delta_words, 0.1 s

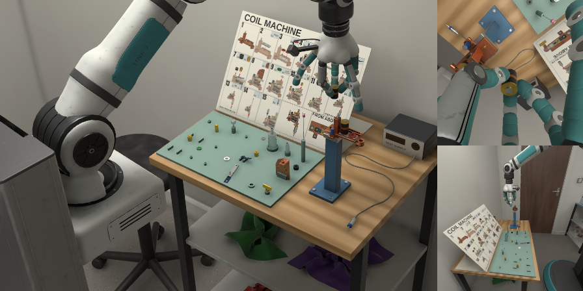R 215 895 1425, 2 100 0, 70 -1 71, 12, tips 0 -15 146, 91 -29 145, 8 11 146, -8 12 147, -90 -29 145. Base. Camera 1162, -4 59 81, 100 6 0

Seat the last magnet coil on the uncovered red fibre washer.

R right 18 up 23 near 45 tipnear 1 cw 6 close 12t499525483i498501501m489482487r513481485l500500500 B500500500
